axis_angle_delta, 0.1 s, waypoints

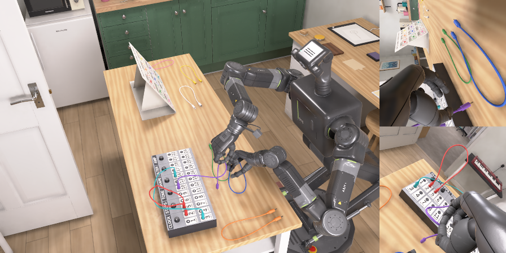R 543 114 197, 1 0 -100, 98 18 1, 0, tips 18 40 107, 19 52 108, 7 45 63, -10 43 56, -22 41 51. L 495 82 94, 73 -5 -68, 8 100 1, 25, tips 15 -27 124, 24 -66 125, 6 -67 125, -10 -40 66, -22 -39 60. Base. Camera 915 1067 1213, -20 -75 -63, -95 30 -6

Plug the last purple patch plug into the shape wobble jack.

right position: -0.8 0.1 -0.3; rotation: 0.43 -0.90 0.11 0.4; gripper: 0.1; thumb: 0.3 2.2 -1.6; index: 0.4 -1.8 -1.6; middle: 0.0 0.0 0.1; ring: 0.0 0.0 0.0; little: 0.0 0.0 0.0
left position: 0.0 0.0 0.0; rotation: 0.00 1.00 -0.08 0.4; gripper: 2.5; thumb: 0.0 0.0 0.0; index: 0.0 -0.1 0.0; middle: 0.0 0.0 0.0; ring: 0.0 -0.1 -0.1; little: 0.0 0.0 0.0
base: 0.0 0.0 0.0
